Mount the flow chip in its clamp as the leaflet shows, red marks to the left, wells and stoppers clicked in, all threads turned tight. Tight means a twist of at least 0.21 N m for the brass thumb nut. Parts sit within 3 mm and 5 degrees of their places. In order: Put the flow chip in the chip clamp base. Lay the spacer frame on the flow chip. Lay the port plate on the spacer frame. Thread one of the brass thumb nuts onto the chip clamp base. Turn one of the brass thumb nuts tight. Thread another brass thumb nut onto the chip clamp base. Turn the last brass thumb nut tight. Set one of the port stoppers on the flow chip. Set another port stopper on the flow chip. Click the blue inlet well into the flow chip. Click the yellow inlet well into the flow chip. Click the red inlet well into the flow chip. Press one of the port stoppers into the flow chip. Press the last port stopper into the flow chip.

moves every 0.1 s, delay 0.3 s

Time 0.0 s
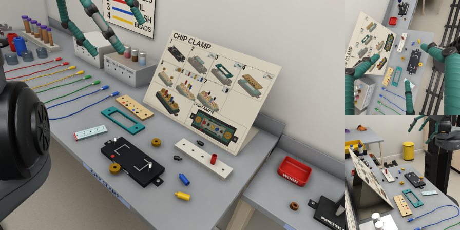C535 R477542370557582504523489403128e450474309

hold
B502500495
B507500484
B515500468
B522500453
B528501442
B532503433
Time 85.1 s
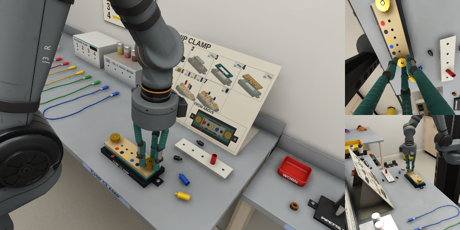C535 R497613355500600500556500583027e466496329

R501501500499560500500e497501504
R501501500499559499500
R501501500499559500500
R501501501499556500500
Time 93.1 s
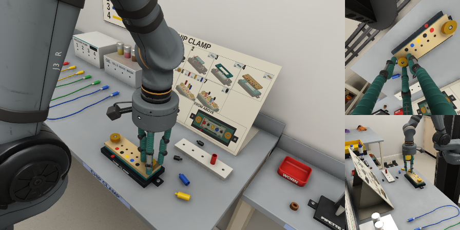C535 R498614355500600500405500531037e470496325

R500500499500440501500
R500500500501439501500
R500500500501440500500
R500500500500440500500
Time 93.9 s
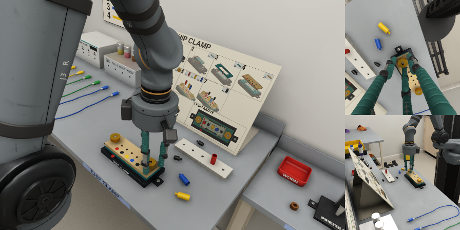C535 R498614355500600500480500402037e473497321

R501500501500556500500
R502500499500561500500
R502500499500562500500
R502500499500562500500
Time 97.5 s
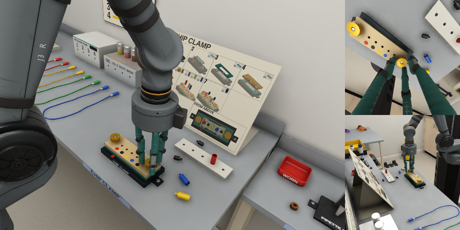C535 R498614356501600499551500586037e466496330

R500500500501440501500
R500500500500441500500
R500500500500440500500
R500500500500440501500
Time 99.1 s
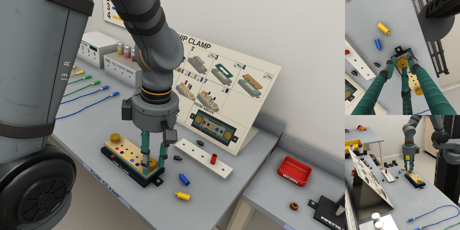C535 R498614355500600500480500402037e473498322

R500500501500557500500
R502500500500561500500
R502500500500561500500
R502500500500561500500
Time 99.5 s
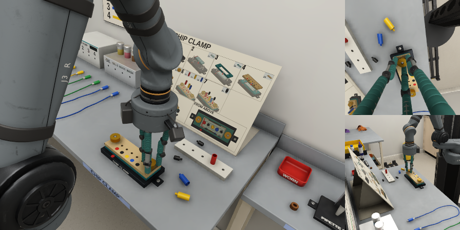C535 R497614355500600500446500416028e473498321

R502500500500562500490
R502500500499561500500
R502500500499560500500
R502500500499560499500
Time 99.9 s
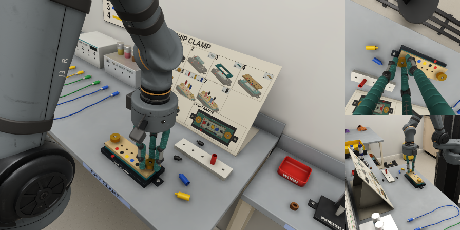C535 R497614355500600500400500491027e472497323

R502500500499561499500
R502500500500561499500
R502500499500561499500
R502500499499561499500
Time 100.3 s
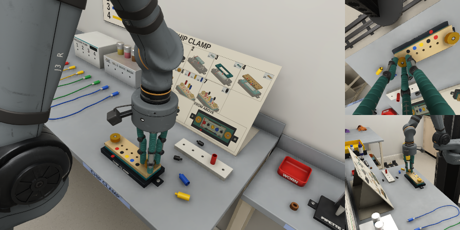C535 R497614356499600500423500564027e470497326

R502500499499560499500e497500504
R502500499499561499500
R502500499499560500500
R502500499499561500500
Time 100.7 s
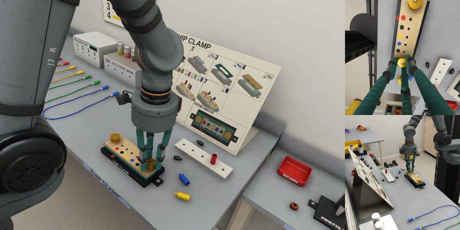C535 R497614356500600500502500600027e468496328

R502500499499561500500
R502500499499560500500
R501500500499560500500
R501500500499561500500
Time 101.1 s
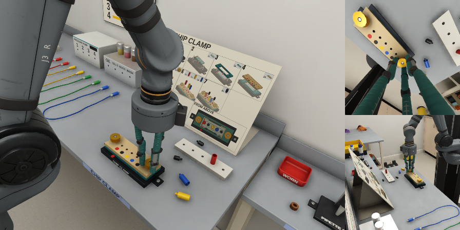C535 R497614356500600501580500561027e466496330

R501500500499561500500
R501500500499556500500
R501500500499536500500
hold
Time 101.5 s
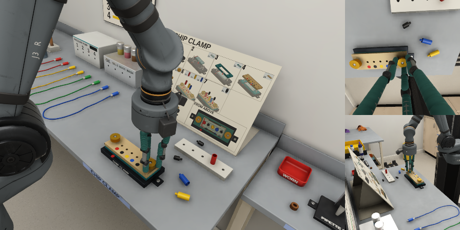C535 R497614355500600501597500476027e464497333

R501500500499502500500
hold
hold
R501500500500475500510
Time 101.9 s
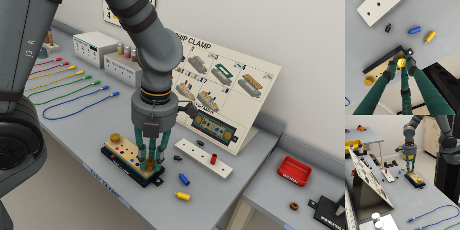C535 R497614355500600500584500446027e463497334

R501500500500449500500e507499494
R501500500500439500500
R500500499500438500500
R499500500500439500500
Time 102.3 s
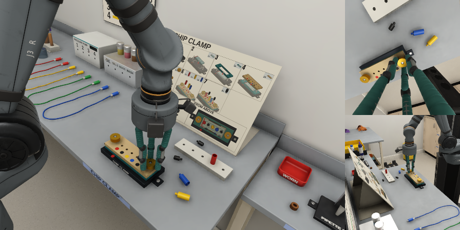C535 R498614355500600500600500490035e464497333

R499500500500440501500
R500500500501440501500
R501500500501440501500
R500500499500439500500
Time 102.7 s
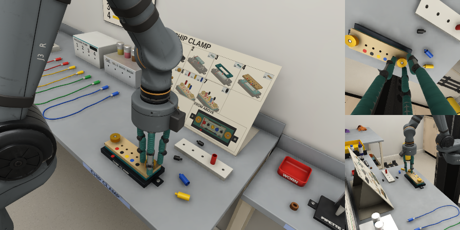C535 R498614355500600499577500564037e466497331

R500500500500440500500
R500500500501440501500e508500492
R500500500500440501500
R500500499500440501500
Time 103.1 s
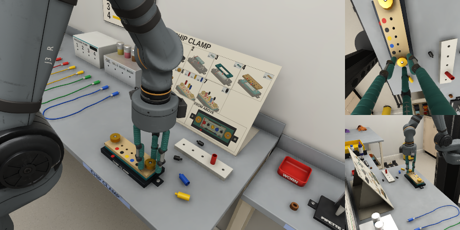C535 R498614355501600500497500600037e468496329

R500500500500440501500
R500500500501440501500
R500500500501440500500
R500500500501440500500
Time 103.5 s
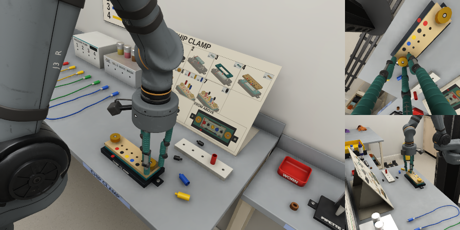C535 R498614355500600499420500561037e470497326

R500500500500440500500
R500500500500440501500
R500500500500439501500
R500500500500440500500
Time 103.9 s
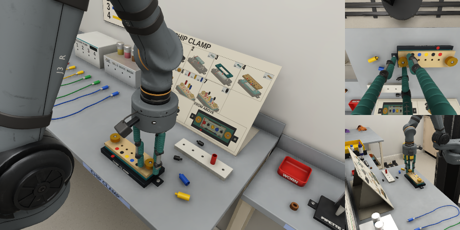C535 R498614355500600500406500465037e472497324

R500500499500440500500
R500500500500440500500
R500500500500448501483
R500500500500490500500
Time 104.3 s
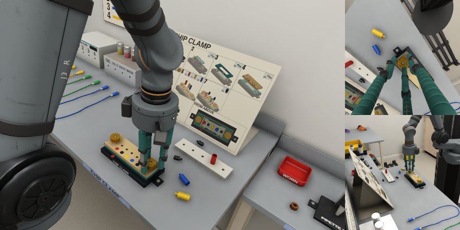C535 R498614355500600500470500405037e473497322

R500500500500535500500e501500498
R501500500500557499500
R502500499500561500500
R502500499500562500500
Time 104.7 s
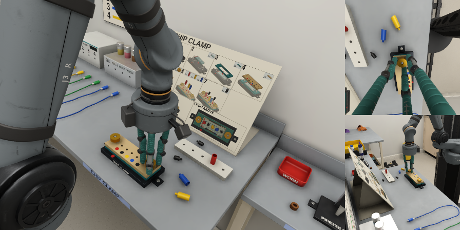C535 R497614356500600500467500406028e474498322

R502500499500562500500
R502500499499562500500
R502500499499561500500
R502500499499562499500
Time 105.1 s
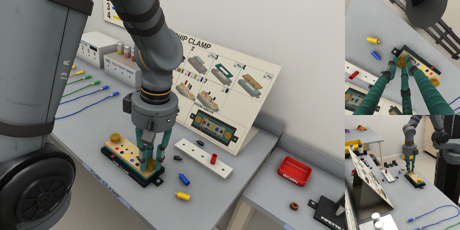C535 R497615356500600500409500458027e473497323

R502500499499561499500
R501500499499562499500
R501500499499561500500
R501500499499561500500
